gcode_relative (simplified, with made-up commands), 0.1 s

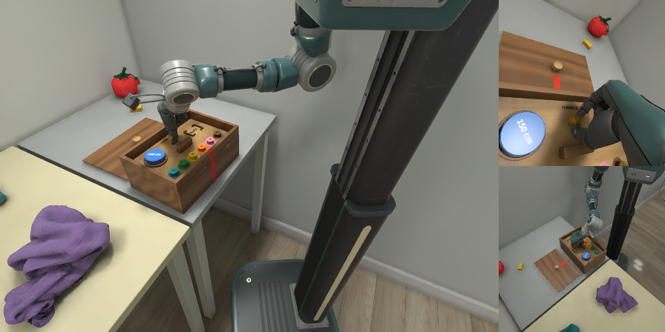R 346 -243 111, 0 0 -100, 44 -90 0, 5, tips 15 33 124, 16 62 126, 7 45 63, -10 42 56, -22 42 51. Base. Camera 190 375 550, -8 -74 -67, -100 8 3

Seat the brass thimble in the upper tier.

G91 G1 X0.2 Y0.1 Z-1.8 A0.0 B0.0 C0.0 S0.0
